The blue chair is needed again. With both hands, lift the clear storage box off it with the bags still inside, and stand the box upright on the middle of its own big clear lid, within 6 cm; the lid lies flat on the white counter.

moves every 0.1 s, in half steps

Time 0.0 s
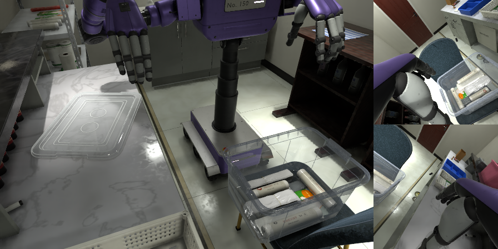C536 R453597480500600500532500405168t526481716i537682718m507683719r478684713l451681680e375593588 L621597511500600500466500594168t526519716i537318718m507317719r478316713l451319680e716541599

R498500507 L500498503
hold
hold
Re494460505
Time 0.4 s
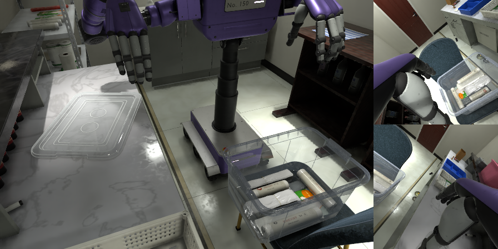C536 R453597480500600500532500405168t526481716i537682718m507683719r478684713l451681680e375593588 L621597511500600500466500594168t526519716i537318718m507317719r478316713l451319680e716541599

Re497468500
Re497470500
Re499470496 L500498503
Re498472497
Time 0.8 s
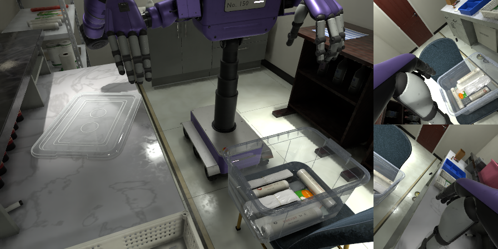C536 R453597480501600500532500405168t526481716i537682718m507683719r478684713l451681680e377598585 L621597511500600500466500594168t526519716i537318718m507317719r478316713l451319680e716541599

Re501476492
Re505484486
Re506490485
R506502505t500508501i500492501m500492500r500492500l500494503e505488486 L497500502t500492501i500508501m500508500r500508500l500506503
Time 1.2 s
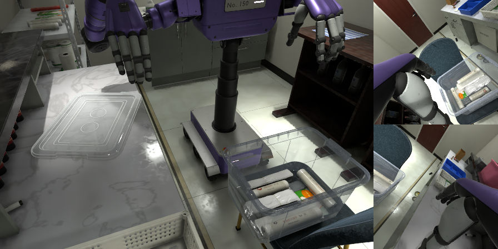C536 R453597480500600500532500405168t526482716i537682719m507683719r478683713l451680680e379601582 L621597511500600500466500594168t526518716i537318719m507317719r478317713l451320680e716541599

R516502501t500511501i500488501m500488500r500488500l500491505e502476489 L494502502t500489501i500512501m500512500r500512500l500509505
R525506496t500513501i500487500m500488500r500488500l500494503e502470486 L491508502497500500500t500487501i500513500m500512500r500512500
R530506493499500498500t500513500i500489500m500488500r500488500l500495503 L488510501496500498500t500487500i500511500m500512500r500512500l500505503
R534508489498500494500t500512500i500488500m500488500r500488500l500494503 L486514501496500498500t499488500i500512500m500512500r500512500l501509504
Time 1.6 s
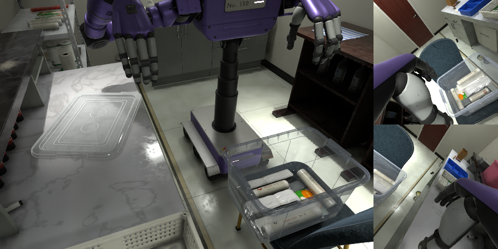C536 R459599479499600502533502406142t527498718i537665719m507668719r478668713l451672685e379596580 L619599510501600499466501594142t527502718i537335719m507332719r478332713l451329685e715541598

R547506482t500512500i500488500m500488500r500488500l501493503e524508459 L482516499496500498500t500488500i500512500m500512500r500512500l501510504
R560508477494500492500t500512500i500489500m500488500r500488500l501489504 L480520500496500498500t500488500i500511500m500512500r500512500l500511504
R572508473494500492500t500512500i500488500m500488500r500488500l500489504 L482524499494500499500t500489500i500512500m500512500r500512500l500509503
R590516470494500492500t500510500i500488500m500488500r500488500l499487502 L478532497493500498500t500490500i500512500m500512500r500512500l500512502
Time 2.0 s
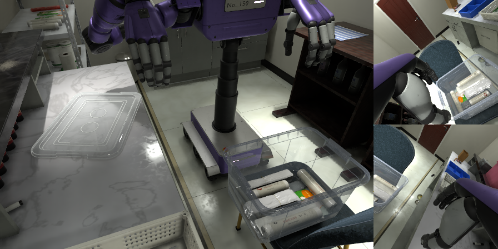C536 R474601472503600501532500405106t526516718i537647719m507649719r478649713l453653692e385599571 L615604509502600494466506594107t526485718i537353719m507351719r478351713l452345691e713543596

R607522462496500491500t500510500i500488500m500488500r500488500l499491500 L473540498493502498500t500490500i500512500m500512500r500512500l500513500
R614524459497498492500t500510500i500488500m500488500r500488500l500493499e585546411 L472544496490500497500t500490500i500512500m500512500r500512500l500510500
R615524460495498494500t500510500i500489500m500488500r500488500l500492499e585538421 L475544496490500497500t500491500i500511500m500512500r500512500l500510500e482528483
R614524462494500492500t500509500i500495500m500495500r500495500l500491499e587542429 L476544501492500499500t500491500i500505500m500505500r500505500l500505500e484530485
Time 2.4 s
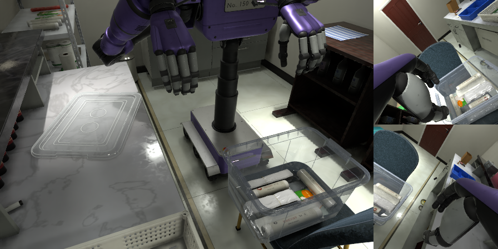C536 R499607463506600502532500405078t526528718i536632720m507633719r478633713l452640691e402607553 L609614507505599488466513593079t526472718i536368720m507367719r478367713l452361691e708547592

R614528462493500490500t500498500m499500500r500496500l500497500 L476544501492502499500t500501500m499500500r500504500l500504500e488534484
R613530460493498490500t500504500i500495500m500498500l500497500 L476546498490502497500t500496500i500505500m500502500l500504500e484538482
R613532460493498490500t500502500i500499500 L478548497490500497500t500498500i500501500l500502500e485534484
R611534461494500489500t500505500 L477548500493500498500t500495500l500502500
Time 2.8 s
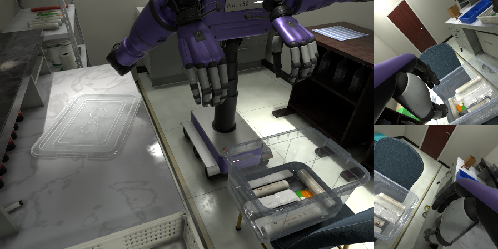C536 R524615453510599501532498405072t527532718i536629720m507631719r478631713l452636691e420613540 L604625506507598481467520592073t526469718i536371720m507369719r478369713l452364691e704551589

R609534462494502489500t500507499i500498499m500498499 L478546501493500498500t500493499i500502499m500502499
R609534462493500490500t500501500i500501500m500499500 L480546500492500499500t500498500i501500500m500501500
R611538461493500490500i500501500 L480548500492500499500i500499500
R609540462493502490500 L483550500492500496500e482534486
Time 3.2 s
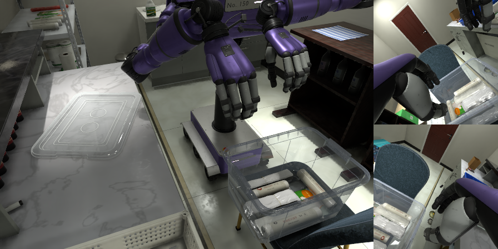C536 R548623444515599502532497405070t526534718i537630719m507630719r478631713l452635691e438619532 L600636505509596475467526591069t526466718i537370719m507370719r478369713l452365691e699557585

R609542462493502490500 L483550500492500496500t500501500e483530488
R608542464491502492500 L481548502493502498500
R607542462491502492500 L483546500492500499500
R608546464493502490500 L484550502490500497500
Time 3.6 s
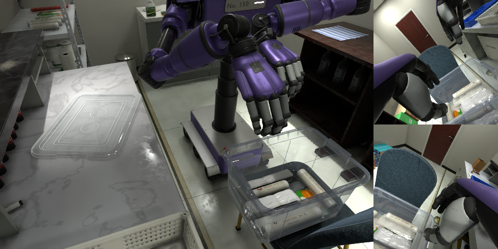C536 R572633435519598501532495405070t526534718i537630719m507630719r478631713l452635691e457624526 L597647504511594469468533589070t526466718i537370719m507370719r478369713l452365691e694563582

R605550463492502489500e582528496 L486552501492500496500e482540489
R602552463492502489500 L486550501493500498500e483536490
R601552464490502490500 L486548501492500499500e483540490
R600558467490502490500 L488552504490500497500e483546490
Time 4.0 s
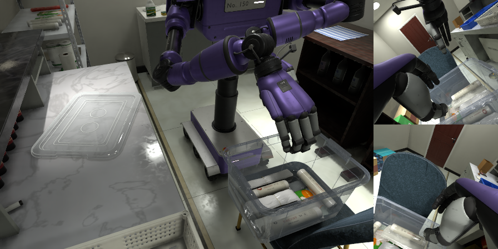C536 R595645426523597501532493406070t526533718i537630719m507630719r478631713l452635691e475627524 L594658503513592462469540586070t526466718i537370719m507370719r478369713l452365691e688570580

R599566465490504490500 L488554501492502496500
R596562465492504489500 L489546498493502498500e492560496
R593566470492504489500 L489550506493500498500e496582498
R586572471490506490500 L492550503492500499500e500596503
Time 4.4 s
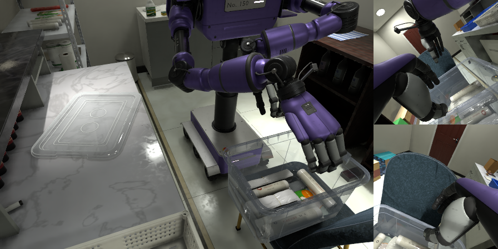C536 R617660418527596501532492406070t526533718i537630719m507630719r478631713l452635691e493629525 L592669503516589457470546584070t526466718i537370719m507370719r478369713l452365691e684581578

R574580475490506490500 L492552503492500499500e505598506
R558572481 L497544502493500498500e507590510
R542566489490504493500 L498536504494500499500e510580513
R526554495 L498528501e511556512
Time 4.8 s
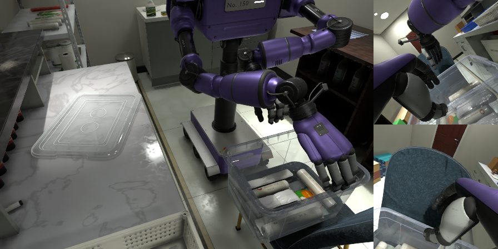C536 R629676413530595500531490406070t526533718i537630719m507630719r478631713l452635691e505632527 L591678502517587453471550582070t526466718i537370719m507370719r478369713l452365691e684600579

R513548498 L498522501e508530507
R506534501 L498514504
R502520503 L498506504
R501506504 L500502503
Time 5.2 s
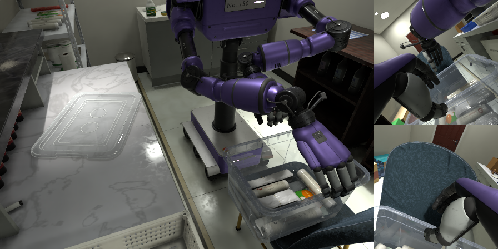C536 R630683412532595497530487405070t526533718i537630719m507630719r478631713l452635691e506637530 L591682502517587453471550581070t526466718i537370719m507370719r478369713l452365691e684603580

hold
hold
hold
R500498503
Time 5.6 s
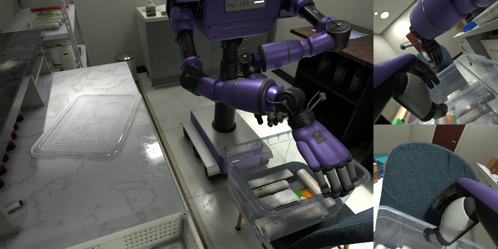C536 R630683412532595496529486405070t526533718i537630719m507630719r478631713l452635691e506637530 L591682502517587453471550582070t526466718i537370719m507370719r478369713l452365691e684603580

hold
R500496503
R499494506 L498496504
hold
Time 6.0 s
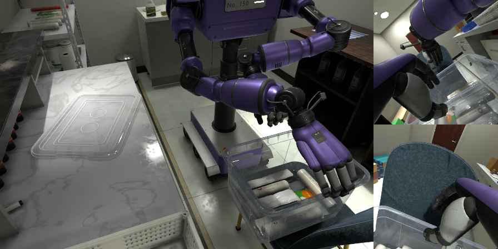C536 R630683412532595496529486405070t526533718i537630719m507630719r478631713l452635691e506637530 L591681502517587453471550582070t526466718i537370719m507370719r478369713l452365691e684603580

hold
hold
R498506501t500504500i500496500m500496500r500496500l500496500 L500508500t500496500i500504500m500504500r500504500l500503500
R498514501t500505500m500495500r500495500l500495500 L501516494t500495500m500505500r500505500l500504500
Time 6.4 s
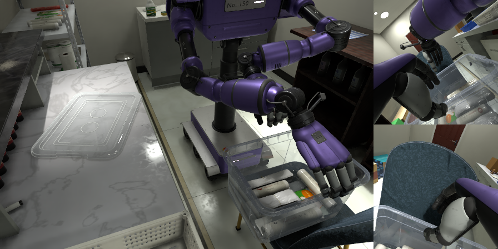C536 R630684412532595496530487405066t527536718i536628719m507627719r478629713l452633691e506638530 L591683502517587453471550582066t526464718i536372719m507373719r478371713l452367691e684604580

R497528500t500505500i500496500m500495500r500495500l500495500 L503528490t500495500i500504500m500505500r500505500l500504500
R499538498t500504500i500496500m500495500r500495500l499495500 L503538488t500496500i500504500m500505500r500505500l500504500e506542511
R497546500t500504500i500496500m500495500r500495500l499495500 L503546488t500496500i500504500m500505500r500505500l500504500e510562517
R498548501499502498500t500504500i500496500m500495500r500495500l500495500 L505548486t500496500i500504500m500505500r500505500l500504500e508556517
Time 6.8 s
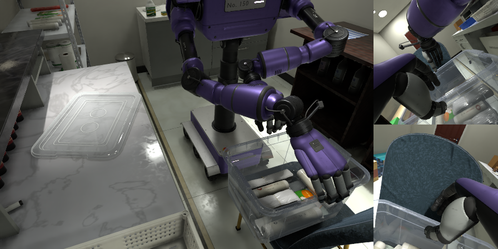C536 R630694411531595497530487405054t527541718i536623719m507621719r478622713l451626691e507640531 L592692499517587454471549582054t527459718i536377719m507379719r478378713l452372691e684612582

R497550502t499504500i500496500m500495500r500495500l500495500 L505550486497502500500t500496500i500504500m500505500r500505500l500504500e502544513
R498546501t499504500i500496500m500495500r500495500l500495500 L505548486t500496500i500504500m500505500r500505500l500504500e503532510
R498540501t500505500i500496500m500495500r500495500l500495500 L503544490t500496500i500504500m500505500r500505500l500505500e500526507
R500532503t500505500i500496500m500495500r500495500l500495500 L502532493t500496500i500504500m500505500r500505500l500505500e500522507
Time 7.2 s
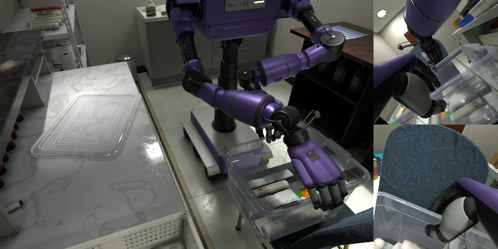C536 R630704411532595497529487405043t526546718i536617719m507614719r478615713l452620691e508643533 L593703496518587453471550582044t527454718i536383719m507386719r478385713l452378691e683618583

R498522504t500505500i500496500m500495500r500495500l500495500 L502522496t499495500i500504500m500505500r500505500l500505500e500520507
R499510506t500505500i500496500m500495500r500495500l500495500 L500512497t499495500i500504500m500505500r500505500l500505500e504512505
Rt500505500i500496500m500495500r500495500l500495500 Lt500495500i500504500m500505500r500505500l500505500
R500500503t500505500i500496500m500495500r500495500l500495500 Lt500495500i500504500m500505500r500505500l500506500
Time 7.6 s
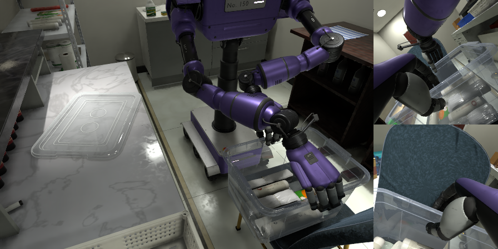C536 R630707411532595496529486405031t526553718i536612719m507607719r478609713l452613691e508645534 L593705495517586453471550582031t526448718i536388719m507393719r478391713l452385691e683620584

Rt500505500i500496500m500495500r500495500l500495500 Lt500495500i500504500m500505500r499500500l500506500
R500496503t500505500i500496500m500495500r500495500l500495500 Lt500495500i500504500m500505500r500499500l500506500
Rt500505500i500496500m500495500r500495500l500495500 Lt500495500i500504500m500499500l500506500
Rt500505500i500495500m500495500r500495500l501500500 Lt500495500i500504500m500499499l500506500
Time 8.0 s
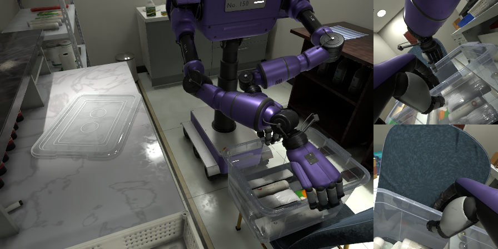C536 R630707411532595496529486405020t527558718i536607719m507602719r478603713l451608691e508645534 L593705495517586453472550582022t527442718i536393719m507395720r478390713l452392692e683620584

Rt500505500i500495500m500495500r500495500l501501500 Lt500495500i500505500l500500499
Rt500505500i500495500m500495500r500495500 Lt500495500i500505500l500499499
Rt499505500i501500500m500495500r500495500 Lt500495500i500499500
Rt499500500m500495500r500495500 Lt500495500
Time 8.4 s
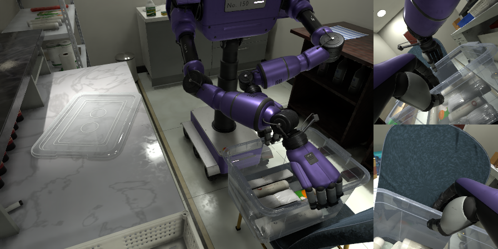C536 R630707411532595496529486405010t527563718i537604720m507595719r478596713l452609691e508645534 L593705495517586453472550582015t527436718i536395720m507393719r478390713l452392691e683620584

Rt500506498i500495499m500500499r500498500l500499500 Lt500496500
Rt501516494i499489497m500498498 Lt499496500
Rt502526491i499484495m500496497l500498499 Lt499499500
Rt503528490i499484494l500498499 Lt501491497i500506498m500503499r500502499
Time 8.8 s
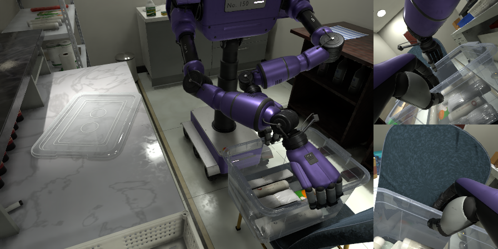C536 R630707411532595497529487405005t527565717i537603720m507592717r478594713l452609691e508645534 L593705495517587453472550582013t526432718i536393720m507393719r478390713l452391691e683620584

Lt502481493i500512497m500506498r500503499
Ri499484495 Lt503474490i499515495m500508497r500504499l500501500
hold
Re518474491 Li499514495
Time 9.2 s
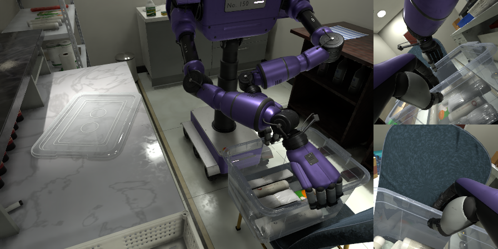C536 R630707411532595497529487405004t527566717i537603720m507591717r478594713l452608691e509644534 L593706495517586453472550582008t527429717i536396719m507395719r478392713l452392691e682620584

Re510462483 Lr500504499l500502500
Re510460480
Re511462482
Re515462484
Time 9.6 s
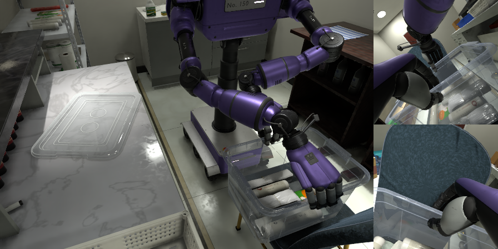C536 R630707411532595497529487405004t527566717i537603720m507591717r478594713l452609691e504638530 L593706495518586453472551582008t527430717i536396719m507395719r478392713l451392691e682620584

R500492503e518462484
Re519462486
Re522462486
Re526464488
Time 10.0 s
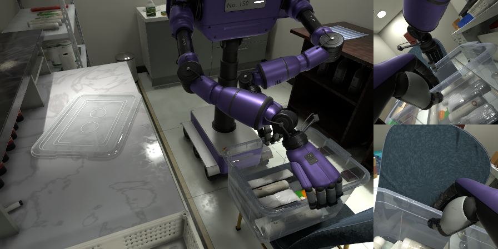C536 R630707411532595497529487405004t527566717i537603720m507591717r478594713l452609691e501630526 L593706495518586453472551582008t527430717i536396719m507395719r478392713l451392691e682620584

Re527466490
Re530466490
Re531468492
R498494504
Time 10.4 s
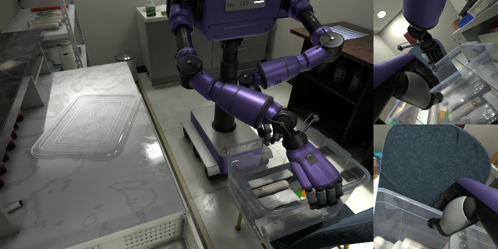C536 R630707411532595497529487405005t527566717i537603720m507591717r478594713l452609691e500622523 L593706495518586453472551582008t527430717i536396719m507395719r478392713l451393691e682620584

hold
hold
R498486504 L500488503
R498476504e527492500 L500480500
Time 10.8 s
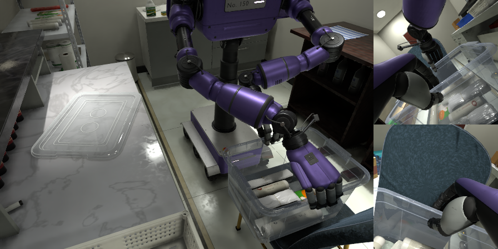C536 R630707411532595497529487405005t527566717i537603720m507591717r478594713l452609691e499622523 L593705495517586453472550582008t527430717i536396719m507395719r478392713l451393691e682620584

R498460504 L500464500
R499444506 L500448503
R502438509 L498442504e509476496
R498438507 L496440505e506476495
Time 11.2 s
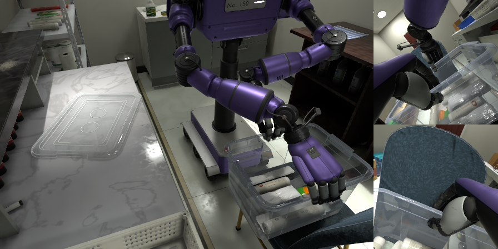C536 R630698411532595497529487405005t526566717i537603720m507591717r478594713l452609691e497618521 L594697494517586453472550582009t527431717i536396719m507396719r478393713l452393691e684616583

R496452505 L498454504e506486498
R496468505 L498470504e504494499
R499480506t503525491i499482494m500497498l501498500 L498482504e503500500
L500486503i500512496l500502500e503502500
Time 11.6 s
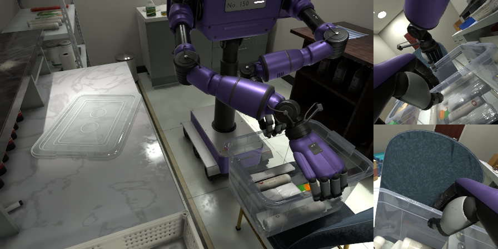C536 R630695411532595497529488405005t527566717i537603720m507591717r478594713l452609691e496615520 L593693494517587453472550582009t527431717i536396719m507396719r478393713l452393691e685614583

Le501504502
hold
hold
hold
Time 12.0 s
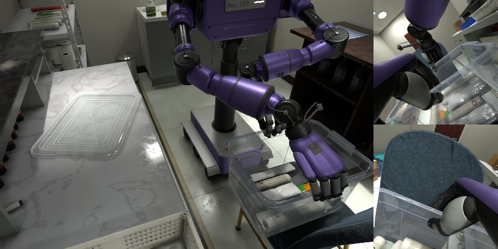C536 R630695411532595497529488405005t527566717i537603720m507591717r478594713l452609691e496615520 L593693494517586453472550582009t527431717i537396719m507396719r478393713l451394691e685614583

R496476505 L499478506
R496462505 L499464506
R495440506497502500500 L500446507500500503500l501502499e513478498
R492426509497504500500 L500430510500502503500e520468497
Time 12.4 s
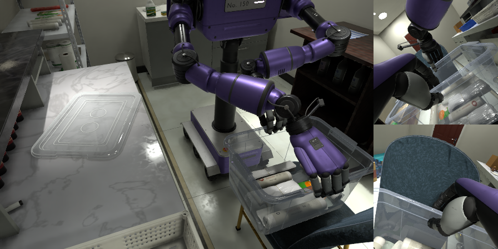C536 R630689411532595497528487405005t527566717i537603720m507591717r478594713l452609691e495613520 L594688495517586452472550582009t527431717i537397719m507396719r478393713l452394691e686611582

R486410511497504500500 L501412514501504502500e529458498
R478394511500506500500 L502396519501506502500e536450501
R465376514500510500500 L500378527500510500500t502474490l500501500e542438503
R453366518500514500500e481448492 L500368533500514500500e551430504
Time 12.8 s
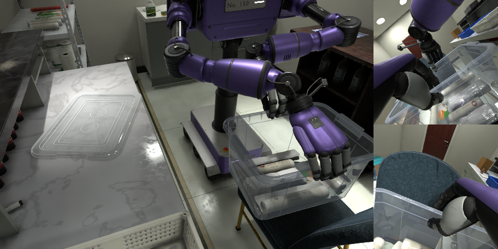C536 R624666413532594493520485403005t527566717i537603720m507591717r478594713l452609691e487605517 L594664499513586451479551584009t527431717i537397719m507396719r478393713l452394691e693599582

R437364520501516502500e474446492 L492364536501516502500e553426510
R424366519501518502500e470446493 L487364535501518502500e550428513
R413372521503520500500e463448498 L482370536501520502500e545434513
R402380524504520502500e462452499 L473380538501522502500e542442519
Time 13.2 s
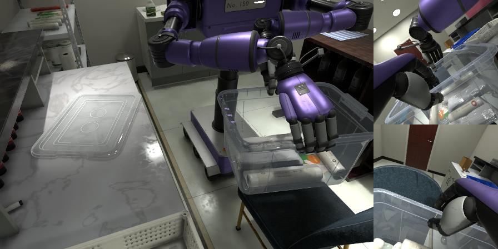C536 R606639416532594486504484401005t526566717i537603720m507592717r478594713l452610691e472593517 L591638506506587450493550586009t527431717i537397719m507396719r478393713l452394691e703581584

R394388525505520504500e458454504 L467386535500522503500e531448514
R388398527505520504500t504525491i498482493m501497499l501497499e455456507 L460394533500522503500e528454514
R382408526504520505500e452462509 L453404531500522503500e518462514
R376412526504520505500e450466513 L448412527500522503500e514468509
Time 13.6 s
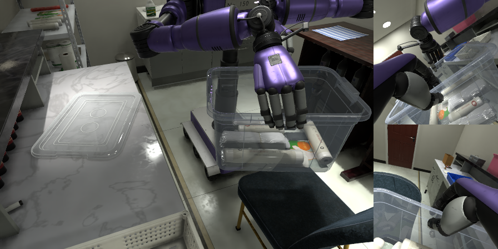C536 R581619421529594482487485402005t526566717i536604720m508592717r478594713l452609691e455584520 L581618512498587450508550586009t527431717i537397719m507396718r478393712l452394691e707569587

R372422529505520504500e445470517 L442422526501522504500e509476508
R367428530505522504500e444472519 L439426526499522506500e506482505
R364438532504522505500e444478522 L434434525499522506500e498490501
R363440534504522505500t503526491i500484495l500499500e444480525 L431440522499522506500e494492499
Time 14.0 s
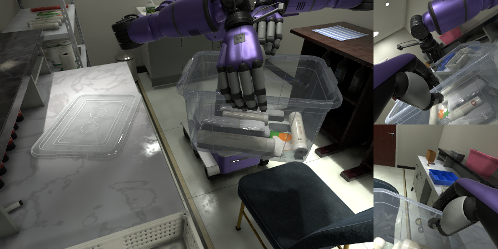C536 R552606427527594477471485405005t526566717i536603720m508592717r478594713l452609691e436578526 L567605516489587452523549584009t527431717i537397719m507396718r478393712l452394691e705560587

R361448535504522505500e443484528 L428448521499522506500e490496497
R358452534504520505500e443486533 L426452518499520506500e489502496
R359458536504520505500e444490535 L424456519499520506500e484508492
R357462540504522505500e447492535 L423460518499522506500e486516491
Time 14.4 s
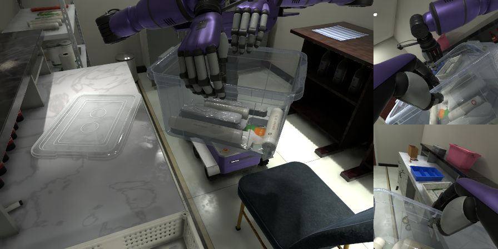C536 R525599433524594474458486410005t526567717i537604720m508592718r478594713l452609691e417576537 L553598519483587454534549580009t527431717i537397719m507396718r478393712l452394691e698556585

R359468542504522505500e449492539 L422466519499522506500e483516490
R359470542504522505500e447496543 L422468516498520507500e480514490
R358472544504522505500e451498547 L419472516498522507500e477518490
R356476548504522505500e452502549 L421476515499522506500e479524488
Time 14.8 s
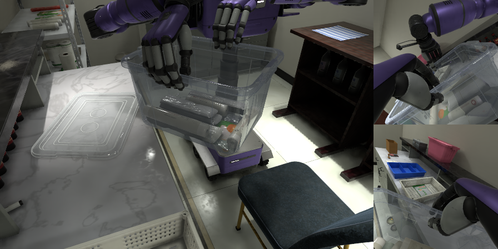C536 R493595441519594471444486418005t526567717i537604720m508592718r478594713l452610691e400575552 L535594521476587457547549573009t527431717i537397719m507396718r478393712l452394691e690554583

R359480552502522503500e453502551 L422478516500522507500e476526488
R360484553502524503500e456502551 L421480515499522508500e477520490
R362486556504524505500e460502553 L419484516499522508500e475490496
R362488559504522505500e463502553 L420486517500522507500e474460505
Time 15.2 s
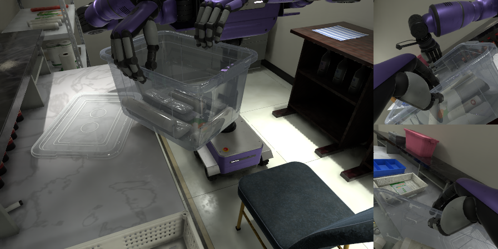C536 R463593451514594468431487429005t526567717i537604720m508592718r478594713l452610691e384576570 L517592524469588463559548565009t527431717i537397719m507396718r478393712l452394691e680550581

R364490565504524505500e465506557 L424486515500522507500e471464504
R366490568502526503500 L425486517499522508500e470492497
R370492573502526503500 L428490517499522508500e470516490
R372496576504526505500 L428494517500524507500e468526487
